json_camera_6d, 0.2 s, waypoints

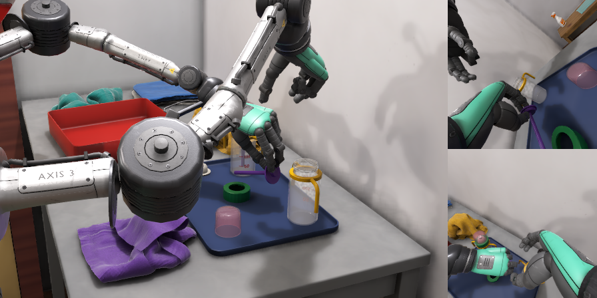R 101 -96 1012, -33 70 64, 83 -12 55, 56, tips 15 11 124, 23 82 125, 7 82 125, -10 40 66, -21 39 59. L 87 29 1105, 45 83 33, -65 5 76, 4, tips 15 -37 124, 24 -56 125, 6 -55 125, -10 -40 59, -21 -40 54. Base. Camera 530, 1 -93 -38
{"right": {"position": [0.101, -0.096, 1.012], "rotation": [-0.462, -0.707, 0.536, 0.825, -0.121, 0.552], "gripper": 0.056, "thumb": [0.015, 0.011, 0.124], "index": [0.023, 0.082, 0.125], "middle": [0.007, 0.082, 0.125], "ring": [-0.010, 0.040, 0.066], "little": [-0.021, 0.039, 0.059]}, "left": {"position": [0.087, 0.029, 1.105], "rotation": [-0.612, 0.558, -0.561, -0.649, 0.052, 0.759], "gripper": 0.004, "thumb": [0.015, -0.037, 0.124], "index": [0.024, -0.056, 0.125], "middle": [0.006, -0.055, 0.125], "ring": [-0.010, -0.040, 0.059], "little": [-0.021, -0.040, 0.054]}, "base": [0.000, 0.000, 0.000]}

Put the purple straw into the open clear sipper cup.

{"right": {"position": [0.094, -0.094, 1.026], "rotation": [-0.504, -0.718, 0.480, 0.789, -0.157, 0.594], "gripper": 0.057, "thumb": [0.015, 0.011, 0.124], "index": [0.023, 0.083, 0.125], "middle": [0.006, 0.082, 0.125], "ring": [-0.010, 0.040, 0.067], "little": [-0.021, 0.039, 0.060]}, "left": {"position": [0.082, 0.007, 1.097], "rotation": [-0.564, 0.560, -0.607, -0.613, 0.209, 0.762], "gripper": 0.000, "thumb": [0.016, -0.046, 0.120], "index": [0.022, -0.050, 0.123], "middle": [0.006, -0.050, 0.123], "ring": [-0.010, -0.041, 0.058], "little": [-0.021, -0.041, 0.052]}, "base": [0.000, 0.000, 0.000]}
